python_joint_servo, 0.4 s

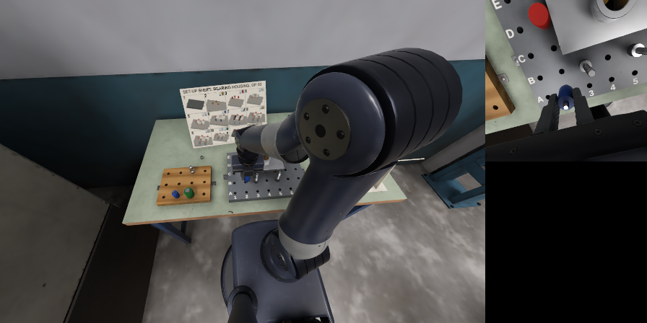R joints -20 16 117 0 47 20, 338 102 119, 0 0 -100, -1 -100 0, 23. Torso joints 530. Base. Head -5 55. Camera 12 148 695, 57 -5 -82, -8 -100 0
arm.servo_j([-0.347, 0.277, 2.045, 0.004, 0.820, 0.350])
arm.gripper.move(0.023)
torso.move(0.530)
base.move(0.000, 0.000, 0.000)
head.move(-0.084, 0.960)

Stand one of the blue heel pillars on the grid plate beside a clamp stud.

arm.servo_j([-0.021, 0.209, 2.162, -0.006, 0.771, 0.030])
arm.gripper.move(0.000)
